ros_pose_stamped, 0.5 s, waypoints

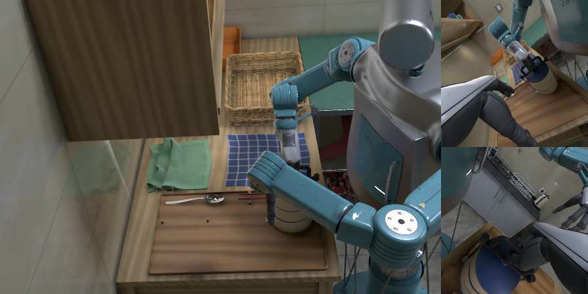R 321 -114 185, 1 0 -100, 35 94 0, 0, tips 14 43 123, 22 49 125, 4 50 124. L 460 37 273, 0 0 -100, 17 98 0, 96, tips 15 12 123, 21 -104 125, 4 -106 125. Base. Camera 805 916 1221, -21 -75 -63, -94 32 -7
right_pose: {position: {x: 0.3209, y: -0.1144, z: 0.1855}, orientation: {x: 0.179, y: 0.984, z: -0.002, w: 0.004}}
right_gripper: {position: 0.0000}
right_thumb: {thumb_x: 0.0137, thumb_y: 0.0433, thumb_z: 0.1231}
right_index: {index_x: 0.0219, index_y: 0.0492, index_z: 0.1249}
right_middle: {middle_x: 0.0043, middle_y: 0.0502, middle_z: 0.1240}
left_pose: {position: {x: 0.4601, y: 0.0367, z: 0.2733}, orientation: {x: -0.087, y: -0.996, z: -0.001, w: 0.000}}
left_gripper: {position: 0.0960}
left_thumb: {thumb_x: 0.0147, thumb_y: 0.0122, thumb_z: 0.1228}
left_index: {index_x: 0.0214, index_y: -0.1040, index_z: 0.1248}
left_middle: {middle_x: 0.0043, middle_y: -0.1062, middle_z: 0.1251}
base: {forward: 0.0000, left: 0.0000, turn_left: 0.000}

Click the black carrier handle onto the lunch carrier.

right_pose: {position: {x: 0.3203, y: -0.1155, z: 0.2027}, orientation: {x: 0.179, y: 0.984, z: -0.003, w: 0.004}}
right_thumb: {thumb_x: 0.0168, thumb_y: 0.0552, thumb_z: 0.1183}
right_index: {index_x: 0.0204, index_y: 0.0411, index_z: 0.1215}
right_middle: {middle_x: 0.0043, middle_y: 0.0475, middle_z: 0.1225}
left_pose: {position: {x: 0.4599, y: 0.0368, z: 0.2735}, orientation: {x: -0.087, y: -0.996, z: -0.001, w: 0.000}}
left_thumb: {thumb_x: 0.0148, thumb_y: 0.0118, thumb_z: 0.1232}
left_index: {index_x: 0.0214, index_y: -0.1051, index_z: 0.1243}
left_middle: {middle_x: 0.0041, middle_y: -0.1057, middle_z: 0.1253}
base: {forward: -0.0001, left: -0.0001, turn_left: 0.000}
